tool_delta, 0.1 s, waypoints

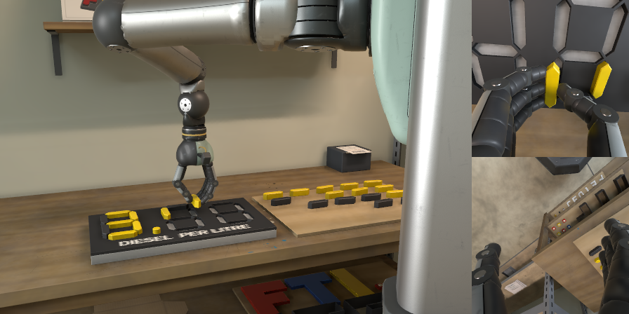R 586 148 951, 0 100 0, -96 0 29, 126, tips 0 -75 145, 23 74 147, 0 74 147, -23 74 147. L -105 355 1094, -1 100 -1, -95 -1 -32, 12, tips 0 16 144, 23 -13 147, 0 -13 146, -23 -13 146. Base. Camera 425, 0 23 97, 100 1 0

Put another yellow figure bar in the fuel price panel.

R500500500500500500500 L499507518500499500488t500493497i500504498m500504499r500504499 B500500500
